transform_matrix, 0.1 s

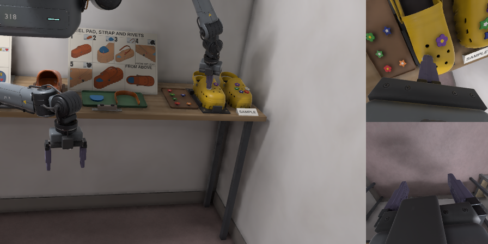R 386 70 -15, 0 0 -100, 0 -100 0, 94. L -6 757 110, -21 20 -96, 62 78 3, 0. Base. Camera 1502 -79 657, -82 40 -40, 38 92 14
right matrix: 1.000 0.000 0.001 0.386 0.000 -1.000 0.000 0.070 0.001 0.000 -1.000 -0.015; gripper: 0.094
left matrix: -0.757 0.620 -0.208 -0.006 0.588 0.784 0.198 0.757 0.286 0.028 -0.958 0.110; gripper: 0.000
base: 0.000 0.000 0.000

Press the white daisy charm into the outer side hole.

right matrix: 1.000 0.000 0.000 0.386 0.000 -1.000 0.000 0.070 0.000 0.000 -1.000 -0.016
left matrix: -0.764 0.612 -0.203 -0.007 0.584 0.790 0.187 0.745 0.275 0.025 -0.961 0.128; gripper: 0.031
